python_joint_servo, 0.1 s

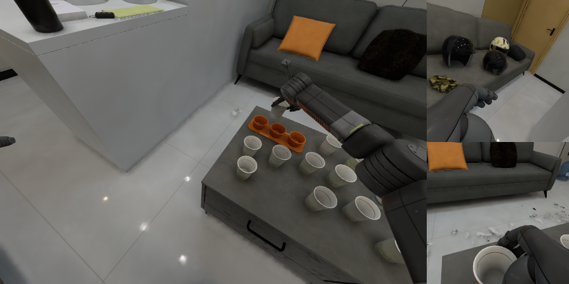R joints 106 37 -77 51 37 -65 112, 847 -428 620, 50 11 -86, 22 -98 0, 57, tips 15 9 125, 21 81 126, 4 81 125, -12 76 122, -27 78 109. L joints 7 145 35 144 -101 99 28, 500 321 824, 80 22 -56, 27 -96 0, 96, tips 15 12 123, 21 -106 124, 4 -106 125, -13 -107 122, -28 -104 102. Torso joints 20. Base. Camera 329 -15 1030, 61 -15 -78, -14 -99 8
right.servo_j([1.858, 0.639, -1.341, 0.897, 0.637, -1.143, 1.955])
right.gripper.move(0.057)
right.move_thumb(0.015, 0.009, 0.125)
right.move_index(0.021, 0.081, 0.126)
right.move_middle(0.004, 0.081, 0.125)
right.move_ring(-0.012, 0.076, 0.122)
right.move_little(-0.027, 0.078, 0.109)
left.servo_j([0.130, 2.537, 0.612, 2.510, -1.757, 1.721, 0.492])
left.gripper.move(0.096)
left.move_thumb(0.015, 0.012, 0.123)
left.move_index(0.021, -0.106, 0.124)
left.move_middle(0.004, -0.106, 0.125)
left.move_ring(-0.013, -0.107, 0.122)
left.move_little(-0.028, -0.104, 0.102)
torso.move(0.020)
base.move(0.000, 0.000, 0.000)

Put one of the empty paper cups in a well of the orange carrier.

right.servo_j([1.834, 0.626, -1.329, 0.880, 0.672, -1.030, 1.836])
right.gripper.move(0.054)
right.move_thumb(0.016, 0.012, 0.124)
right.move_index(0.021, 0.079, 0.125)
right.move_middle(0.004, 0.080, 0.125)
